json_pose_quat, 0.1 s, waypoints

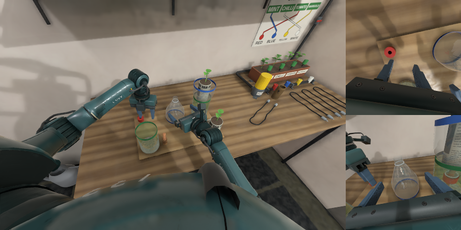R 540 90 861, 71 66 -26, 68 -73 1, 110. L 499 254 828, 0 0 -100, 10 -99 0, 52. Base. Head 14 48. Camera 105 19 1325, 65 17 -75, 25 -97 0
{"right": {"position": [0.540, 0.090, 0.861], "rotation": [0.220, -0.739, -0.293, -0.566], "gripper": 0.110}, "left": {"position": [0.499, 0.254, 0.828], "rotation": [0.002, 0.999, 0.052, -0.001], "gripper": 0.052}, "base": [0.000, 0.000, 0.000], "head": [0.253, 0.842]}

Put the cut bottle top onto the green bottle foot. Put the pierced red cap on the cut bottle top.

{"right": {"position": [0.554, 0.102, 0.836], "rotation": [0.220, -0.739, -0.295, -0.565]}, "left": {"position": [0.501, 0.281, 0.828], "rotation": [0.002, 0.999, 0.053, -0.001]}, "head": [0.246, 0.835]}
